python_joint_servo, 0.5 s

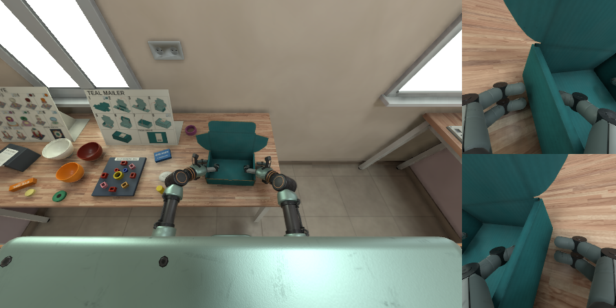R joints -12 -5 98 32 -43 62, 505 -112 25, 69 41 -60, 28 -91 -30, 45, tips 0 -33 130, 12 29 130, -12 29 130. L joints -9 -3 94 39 -46 55, 516 104 24, 65 -49 -59, -38 -87 30, 41, tips 0 32 130, 12 -27 130, -12 -25 128. Torso joints 740. Base. Head 0 57. Camera 121 0 737, 54 0 -84, 0 -100 0
right.servo_j([-0.212, -0.096, 1.703, 0.567, -0.757, 1.087])
right.gripper.move(0.045)
right.move_thumb(0.000, -0.033, 0.130)
right.move_index(0.012, 0.029, 0.130)
right.move_middle(-0.012, 0.029, 0.130)
left.servo_j([-0.150, -0.061, 1.638, 0.684, -0.806, 0.967])
left.gripper.move(0.041)
left.move_thumb(0.000, 0.032, 0.130)
left.move_index(0.012, -0.027, 0.130)
left.move_middle(-0.012, -0.025, 0.128)
torso.move(0.740)
base.move(0.000, 0.000, 0.000)
head.move(0.000, 1.001)

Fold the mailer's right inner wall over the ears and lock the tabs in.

right.servo_j([-0.237, -0.076, 1.809, 0.610, -0.823, 1.090])
right.move_thumb(0.000, -0.032, 0.129)
right.move_index(0.012, 0.030, 0.130)
right.move_middle(-0.012, 0.030, 0.131)
left.servo_j([-0.162, -0.029, 1.737, 0.719, -0.884, 1.000])
left.gripper.move(0.046)
left.move_thumb(0.000, 0.032, 0.129)
left.move_index(0.012, -0.030, 0.130)
left.move_middle(-0.012, -0.030, 0.131)
